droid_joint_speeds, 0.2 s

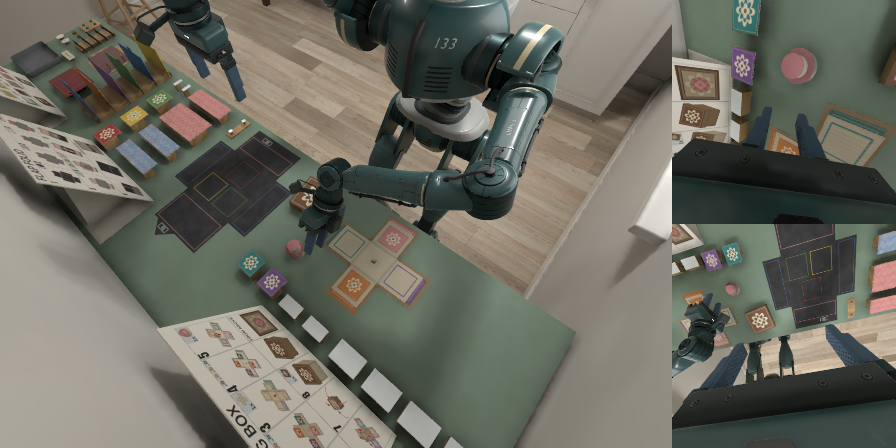R joints 139 29 -124 70 -49 100 -148, 499 -224 1219, 0 0 -100, 0 -100 0, 110. L joints 89 18 -102 91 -122 71 -8, 559 37 899, 49 1 -87, -87 -1 -49, 34. Torso joints 383. Base. Camera 753 365 1643, -32 -38 -87, -67 74 -8

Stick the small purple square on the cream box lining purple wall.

[-0.01, 0.00, 0.00, -0.01, 0.00, 0.00, -0.01, 0.00, -0.09, -0.61, -0.02, -0.89, -0.37, -0.22, -0.02, 0.69, 0.000, 0.000, 0.000, 0.00]
